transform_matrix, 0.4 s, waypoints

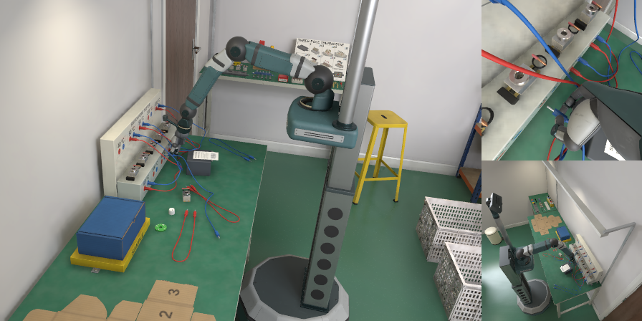R 655 27 868, 15 60 -79, 15 -80 -58, 0, tips 19 35 106, 19 54 108, 7 45 63. Base. Camera 48 1718 1824, 15 -87 -47, -97 -21 8
matrix: 0.978 0.148 0.150 0.655 0.029 -0.800 0.599 0.027 0.209 -0.582 -0.786 0.868; gripper: 0.000; thumb: 0.019 0.035 0.106; index: 0.019 0.054 0.108; middle: 0.007 0.045 0.063
base: 0.000 0.000 0.000

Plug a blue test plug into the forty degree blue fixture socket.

matrix: 0.978 0.098 0.183 0.659 -0.029 -0.808 0.589 -0.011 0.206 -0.582 -0.787 0.844; thumb: 0.021 0.059 0.088; index: 0.026 0.028 0.086
